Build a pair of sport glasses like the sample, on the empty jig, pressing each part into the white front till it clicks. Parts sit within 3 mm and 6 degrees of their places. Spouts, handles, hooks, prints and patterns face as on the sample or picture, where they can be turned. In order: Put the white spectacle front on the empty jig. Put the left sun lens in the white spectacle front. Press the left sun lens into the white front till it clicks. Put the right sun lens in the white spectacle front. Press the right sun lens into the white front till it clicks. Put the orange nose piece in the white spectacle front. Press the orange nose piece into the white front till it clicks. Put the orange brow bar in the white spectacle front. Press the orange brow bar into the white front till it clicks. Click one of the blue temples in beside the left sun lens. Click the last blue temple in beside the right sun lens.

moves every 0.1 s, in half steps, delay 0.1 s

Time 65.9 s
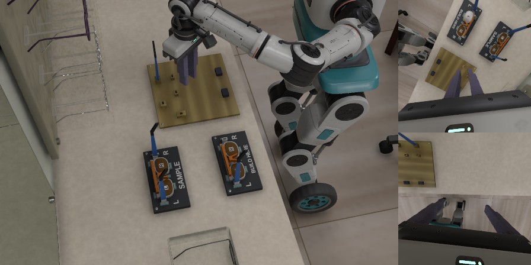C556 R508768600500600500491500600128e537716668 L485776484501600500434500425023e553730454

L436500600500548502500e433494586
L434500598500548502500e438498594
L438502594500546502500e444500599
L445502587500542502500e454504599
L456508569500534502500e467508586
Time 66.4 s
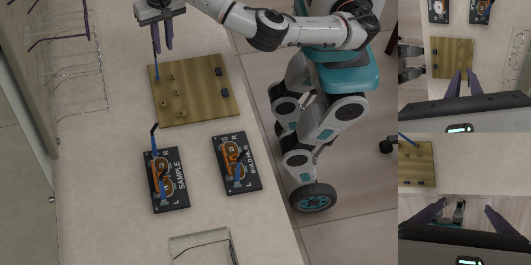C556 R508768600500600500491500600128e537716667 L468776512501600500408501462023e534728479

L467516550500524502500e476512565
L478522529502514502500e486510533
L487522513502508502500e493510510
L496518504
L498510500
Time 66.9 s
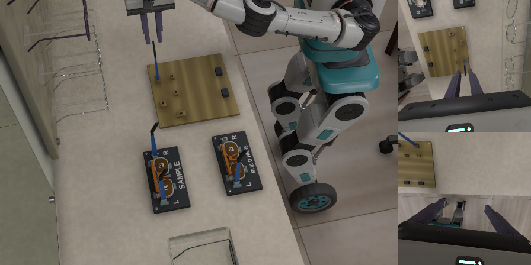C556 R508768600500600500491500600128e537716667 L461781522500600500402500479023e529731495

hold
hold
L500508500
L502522500
L502552500
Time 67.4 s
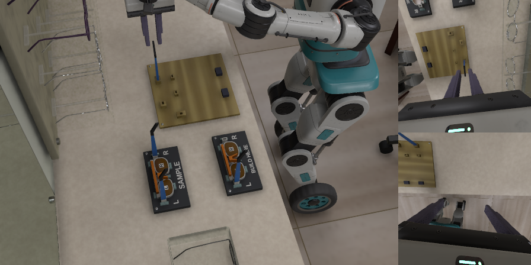C556 R508768600500600500491500600128e537716667 L461783522500600500402500479023e528732494

L500580500
L500594500
L500590500e495534482
L500562500
L500532500
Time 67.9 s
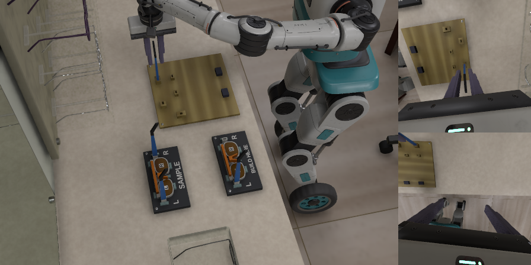C556 R508768600500600500491500600128e537716668 L461805522500600500402500478023e527741488

hold
L500502500
L500500500500500500477
hold
hold
hold
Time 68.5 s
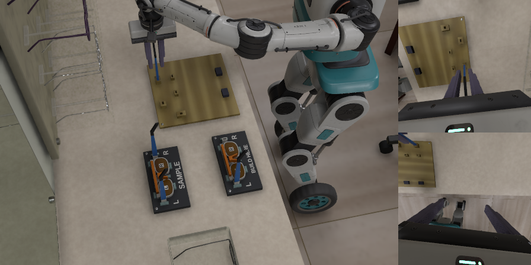C556 R508768600500600500491500600128e537716668 L461808522500600500402500478019e527743487

hold
hold
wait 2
L500478500
L504456496500502500500
L515436485500512500500
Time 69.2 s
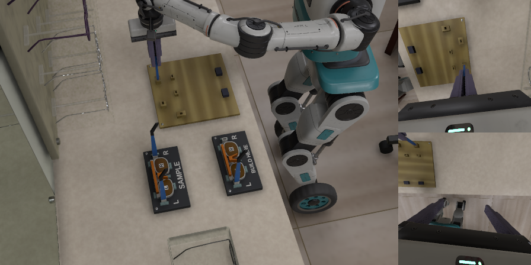C556 R508768600500600500491500600128e537716668 L461804522500600500402500479005e527742487

L528430470500524500500
L547450447500542500500
L565478426500558498500e548488407
L575494414500564498500e560496397
L582500411500568498500e568506400
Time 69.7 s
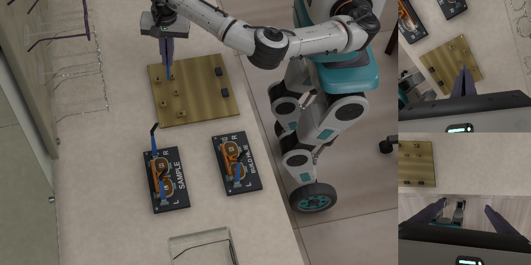C556 R508768600500600500491500600128e537716668 L473792508499600500401499516005e535736472

L582500409500572498500
L582500409498572498500
L582502409498570498500
L582502409500570498500
L580506411500570498500e588520443
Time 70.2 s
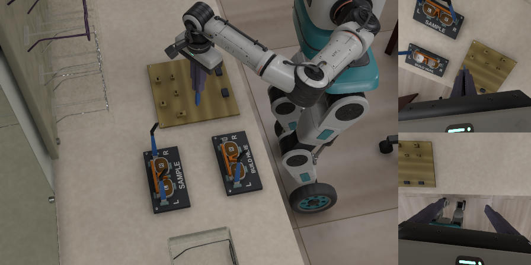C556 R508768600500600500491500600128e537716668 L496792483499600500433499574005e556740447

L575512416498566498500
L562524432498552498500
L545536449500538498500
L524536471500524500500
L509530489500510500500
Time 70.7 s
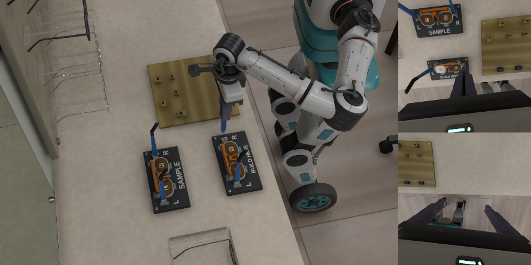C556 R508768600500600500491500600128e537716668 L512798464500600500476500597005e578747435

L502518498
L500506500
hold
hold
L500502500
L500508498
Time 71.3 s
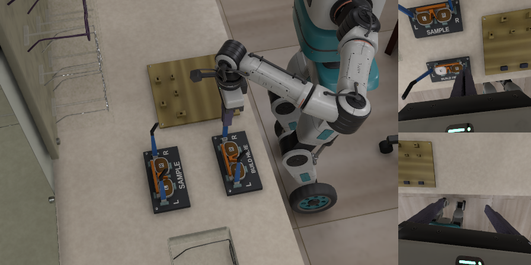C556 R508768600500600500491500600128e537716668 L513801464500600500479500598005e580749434

L500514498
L502520500
L502520500
L500516500
L500516500
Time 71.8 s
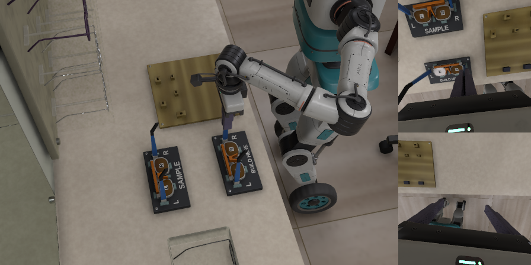C556 R508768600500600500491500600128e537716668 L513806464500600500479500598005e581750434

L500520500
L500526500
L500528498
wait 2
L500518498
L500510498
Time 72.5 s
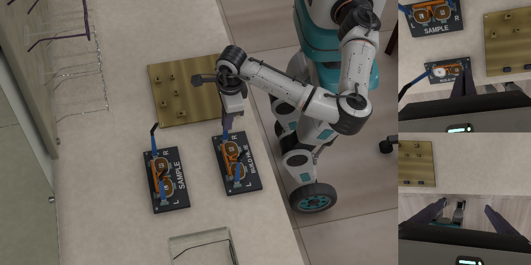C556 R508768600500600500491500600128e537716668 L513806464500600500479500598005e581750434

L500502500
L500494500
hold
hold
L500498500
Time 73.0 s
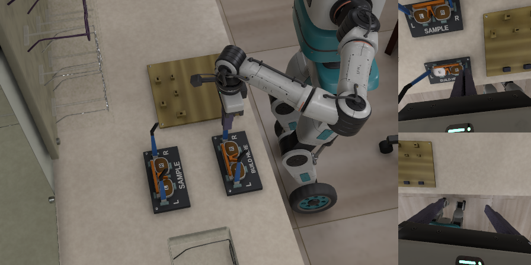C556 R508768600500600500491500600128e537716667 L513806463500600500479500598005e581750434

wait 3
L500502500
L500504500500500500518
L500504500
hold
hold
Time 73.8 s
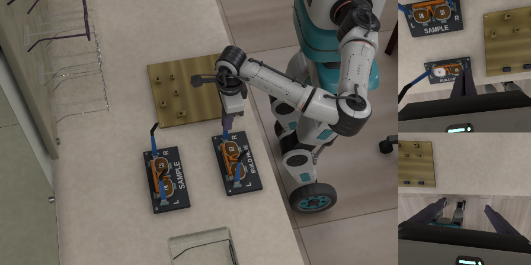C556 R508768600500600500491500600128e537716667 L513806463500600501479499598021e581750433

hold
L500490500
L500476500
L498446500
L500420500500500500540e486474507
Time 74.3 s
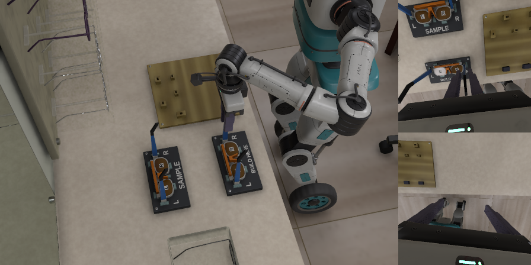C556 R508768600500600500491500600128e537716668 L513803463500600500479500598023e581750434

L500404500498500500540e485462509
L502400502498500500540
L512406503500500498540
L522416503500500498540e502462508
L540440508500500500540e524458503
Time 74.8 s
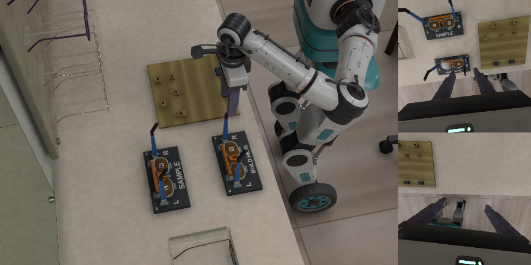C556 R508768600500600500491500600128e537716668 L515776464500600500479500598063e577739437

L557464514500500500540e542470497
L555484511500500500540e545486493
L544496509500500500529e534496494
L524502505e516500497
L508502502e504502498
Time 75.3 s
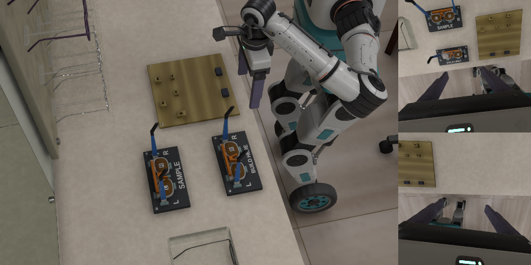C556 R508768600500600500491500600128e537716667 L527769467499600500479500598103e587735435

Le500498500
hold
hold
hold
hold
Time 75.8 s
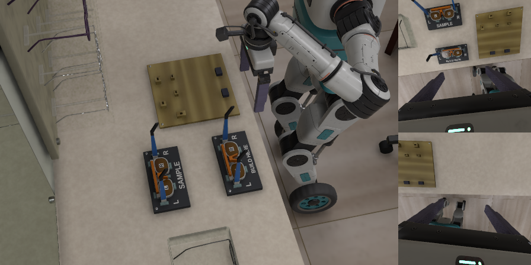C556 R508768600500600500491500600128e537716668 L528769467500600500479500598128e587735435

hold
hold
hold
hold
hold
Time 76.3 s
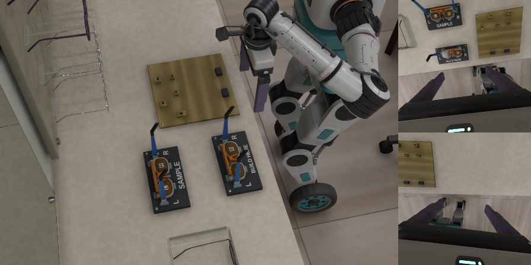C556 R508768600500600500491500600128e537716668 L528769467500600500479500598128e587735435

done
